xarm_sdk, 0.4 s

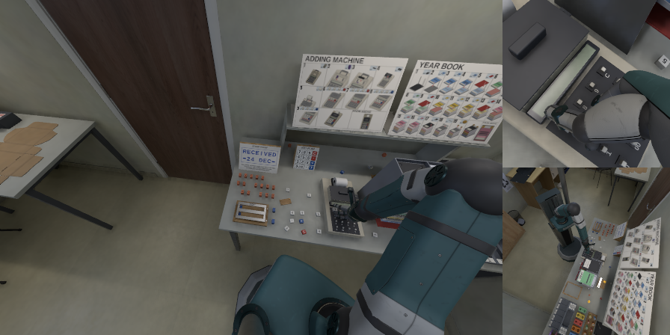R 489 80 53, -7 56 -83, 49 -70 -52, 0, tips 57 43 117, 20 47 121, 6 38 106. Base. Camera -2 218 851, 46 36 -81, 62 -79 0
arm.set_servo_cartesian([489.3, 79.7, 53.2, -148.0, -12.8, 27.1])
arm.set_gripper_position(0)
arm.move_thumb(57.1, 43.4, 116.6)
arm.move_index(20.2, 47.3, 121.3)
arm.move_middle(5.7, 37.7, 105.5)
base.move(0.0, 0.0, 0.0)

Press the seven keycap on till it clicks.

arm.set_servo_cartesian([501.5, 84.5, 75.5, -150.4, -18.1, 28.2])
arm.move_thumb(64.1, 44.4, 113.6)
arm.move_index(20.2, 47.3, 120.9)
arm.move_middle(5.7, 37.6, 105.5)
